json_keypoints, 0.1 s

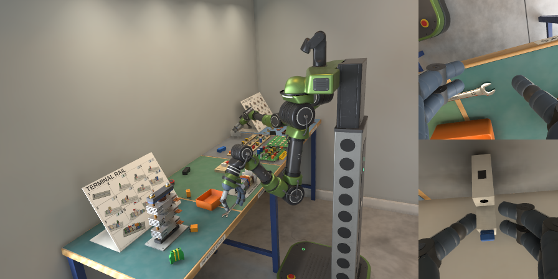R 819 -616 62, 71 1 -71, -2 100 0, 22, tips 0 -19 145, 12 20 146, -12 20 146. L 288 500 83, 0 0 -100, 36 93 0, 53, tips 0 35 146, 12 -34 147, -12 -35 146. Base. Camera -290 1549 779, 51 -80 -31, -86 -51 -10
{"right": {"points": [734.5, -618.0, 147.1, 819.5, -637.4, 62.1, 818.7, -595.6, 62.0], "thumb": [0.0, -19.2, 145.3], "index": [11.5, 19.6, 146.4], "middle": [-11.5, 19.8, 146.3]}, "left": {"points": [287.5, 499.7, 203.0, 300.8, 534.2, 83.2, 274.5, 466.3, 82.8], "thumb": [0.0, 35.4, 145.7], "index": [11.5, -34.5, 146.7], "middle": [-11.5, -34.5, 146.4]}, "base": [0.0, 0.0, 0.000]}

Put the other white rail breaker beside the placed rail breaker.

{"right": {"points": [734.8, -617.8, 143.1, 819.7, -630.7, 58.0, 819.1, -602.0, 58.0], "thumb": [0.0, -15.2, 145.3], "index": [11.5, 14.6, 146.4], "middle": [-11.5, 15.8, 146.3]}, "left": {"points": [287.4, 499.8, 203.0, 300.6, 534.1, 83.2, 274.5, 466.4, 82.9], "thumb": [0.0, 35.5, 145.6], "index": [11.5, -33.7, 146.6], "middle": [-11.5, -34.2, 146.4]}, "base": [0.0, 0.1, 0.000]}
